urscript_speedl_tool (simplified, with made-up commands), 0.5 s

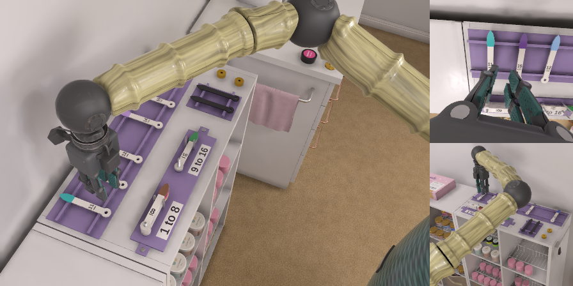R -160 787 482, 1 100 0, 56 0 83, 24. Camera 862, 7 79 60, 100 -9 0

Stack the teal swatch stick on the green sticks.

speedl(in_tool([0.023, -0.058, 0.065, -0.01, 0.00, -0.41]), a=5)
rq_move(199)
